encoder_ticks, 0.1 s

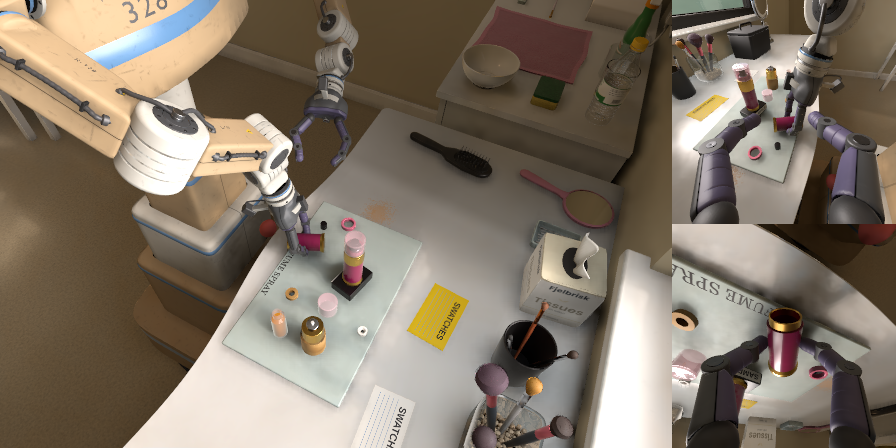R joints 68 1 -120 80 -45 -30 51, 351 -55 34, 24 12 -96, -42 91 1, 36, tips 0 -26 146, 0 26 147. L joints 17 43 -60 104 -16 5 120, 323 56 171, 31 -89 -34, -94 -33 0, 55, tips 0 37 146, 0 -35 147. Torso joints 605. Base. Camera 671 -538 839, -28 54 -79, 88 47 1
2817,2063,679,2957,1534,1709,2623,36,0,-26,146,0,26,147,2238,2543,1360,3229,1862,2106,3416,55,0,37,146,0,-35,147,605,0,0,2048

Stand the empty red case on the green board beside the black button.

2816,2064,678,2957,1535,1709,2622,20,0,-20,144,0,17,144,2238,2543,1360,3229,1862,2106,3416,56,0,37,146,0,-36,146,605,0,0,2048
